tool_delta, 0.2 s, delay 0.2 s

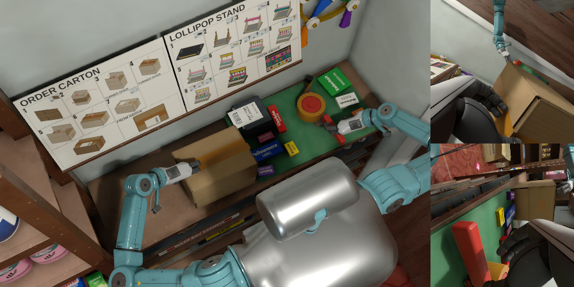R 372 1567 820, -31 75 59, -88 0 -47, 44, tips 15 18 124, 21 76 125, 4 76 125. L -163 1448 581, 16 92 36, -88 30 -37, 46, tips 15 -16 125, 21 -77 125, 4 -78 125. Base. Camera 1648, -5 90 43, 100 5 0

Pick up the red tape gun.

R521502521502500502494t500503500i500498500m500500500 L503500506498501501501t501501500i501498500m500500500 B500500500
